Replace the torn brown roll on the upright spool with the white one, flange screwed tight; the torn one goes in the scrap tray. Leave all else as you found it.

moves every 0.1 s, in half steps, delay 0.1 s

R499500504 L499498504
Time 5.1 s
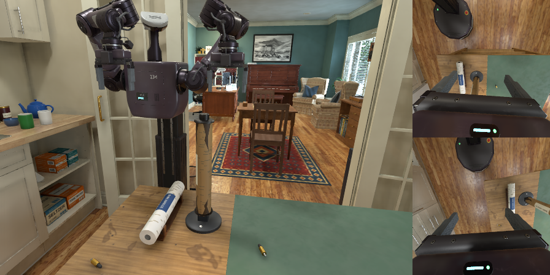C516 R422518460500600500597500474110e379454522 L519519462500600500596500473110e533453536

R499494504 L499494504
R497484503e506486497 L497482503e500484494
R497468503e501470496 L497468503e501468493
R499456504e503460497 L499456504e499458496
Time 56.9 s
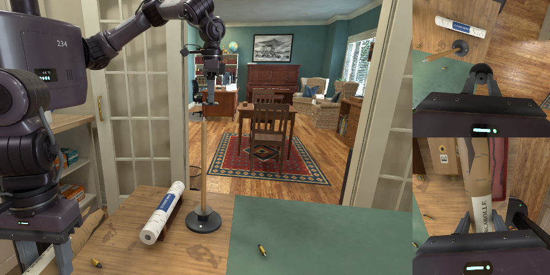C516 R436582329500600501400500508046e368484321 L505525448500600500501500600026e451446501

hold
hold
hold
R500496506
hold
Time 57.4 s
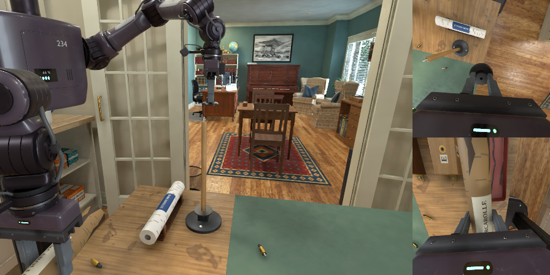C516 R436582329500600500400500508046e368484321 L505525448500600500501500600026e451446501

hold
hold
R490502479
R480508452
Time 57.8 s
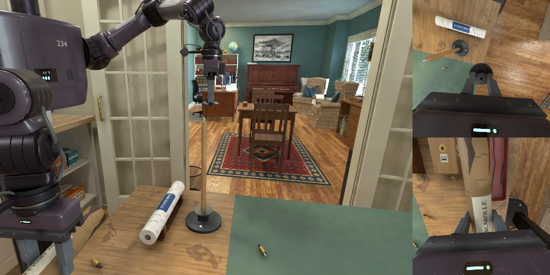C516 R436582329500600501400500508046e368484321 L505525448500600500501500600026e451446501

R471514428
R462518411e482504496
R461520404e489506497
R464520404e499506499
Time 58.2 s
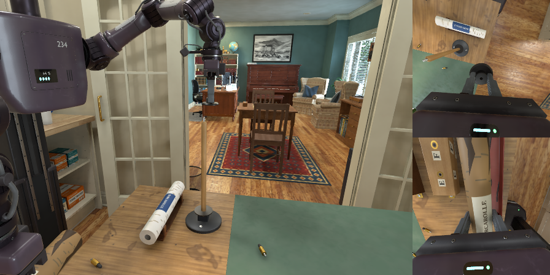C516 R430586311500600501400500508046e363485320 L505526448500600500501500600026e451447501

R462528408
R466540415499500499500
R478562443
R489578472
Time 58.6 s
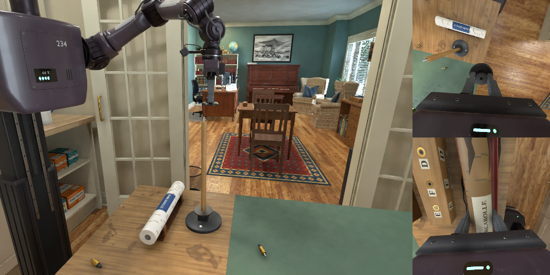C516 R422595290500600501400500508046e363488320 L505525448500600500501500600026e451447501

R494572491
R497556503
R499536507
R499520504
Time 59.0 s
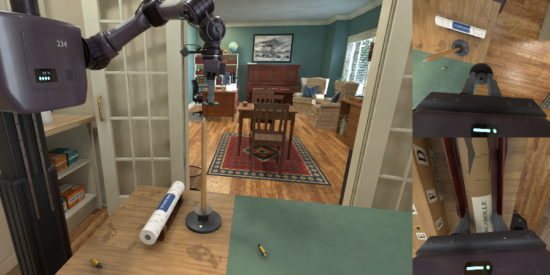C516 R422611288500600501400500508046e369496322 L505526448500600500501500600026e451447501

R497506503
hold
R499496504
hold
R499496504500500500514
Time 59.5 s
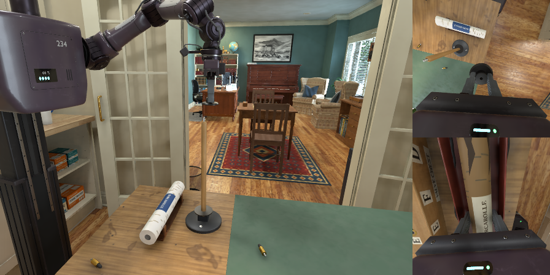C516 R422613288501600501400500508046e370498323 L505525448500600500501500600026e451446501

R497496503500500500509
hold
hold
hold
R499496504
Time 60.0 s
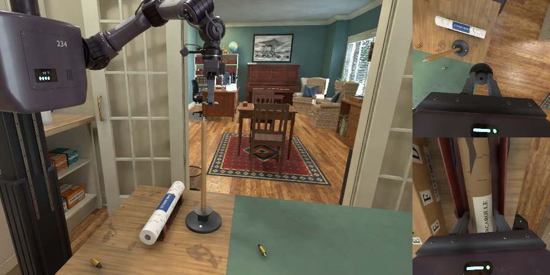C516 R422613288500600501400500508055e370498323 L505525448500600500501500600026e451446501

R500494503
R500474503
R499450504
R496426504
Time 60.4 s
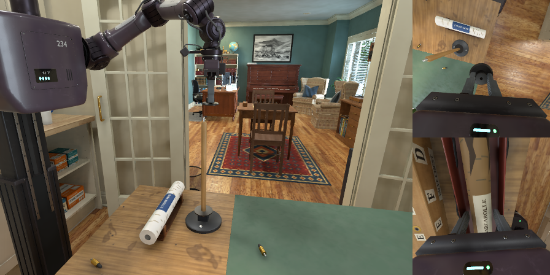C516 R422607288501600501400500508055e368495321 L505526448500600500501500600026e451447501

R499410510e479456490
R507412533e482456493
R518430558500502497500
R527460581499502496500
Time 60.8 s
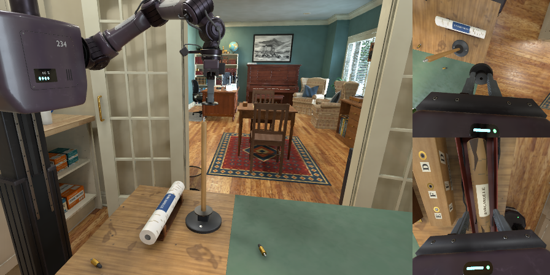C516 R423591293501600501400501508055e362487320 L504525448500600500501500600026e451447501

R532486595499502496500
R533498599500502494500
R533500599500502494500
R532498601500502494500e525498506
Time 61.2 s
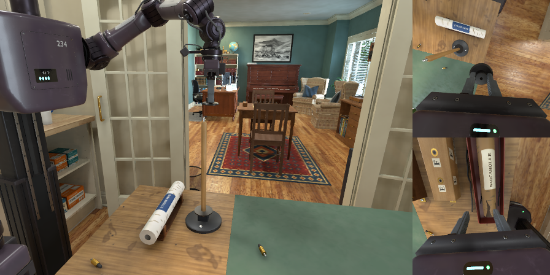C516 R430588313505600500401505510055e359486319 L505525448500600500501500600026e451447501

R532498601499502493500e533498504
R533498599499502493500e537502509
R532500601500502494500e547506510
R533500599500502494500e551508514
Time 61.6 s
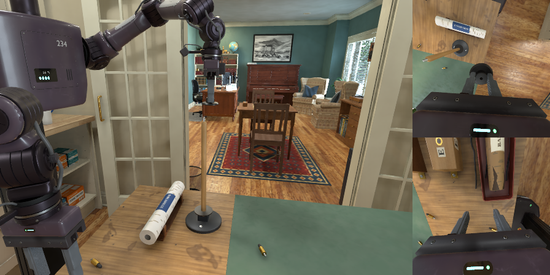C516 R438588335510599498401510512055e365486320 L504526448500600500501500600026e451446501

R533498599500502494500e556506517
R533500599499502493500e562506523
R533500599499502493500
R532498598500504494500
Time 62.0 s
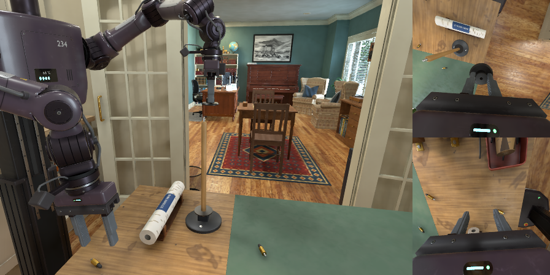C516 R446589357515599497402515514055e376487324 L505526448500600500501500600026e451447501

R531498599500502494500
R532500598499502493500
R534498596499502493500e572508553
R531498596500502494500
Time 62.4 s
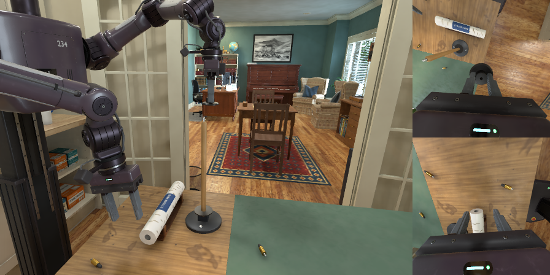C516 R454589382520598496403520516055e394490334 L505525448500600500501500600026e451446501

R529498592500502494500
R524500575499502496500
R520498557499502496500
R508500531
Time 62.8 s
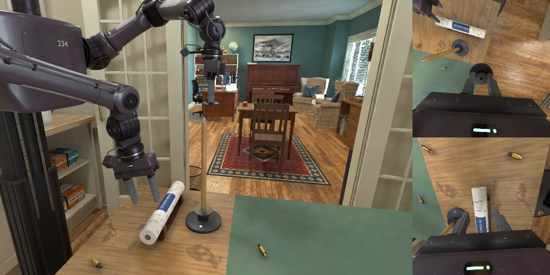C516 R460589399523597495404523517055e405493345 L505526448500600500501500600026e451446501

R500498508
hold
hold
hold
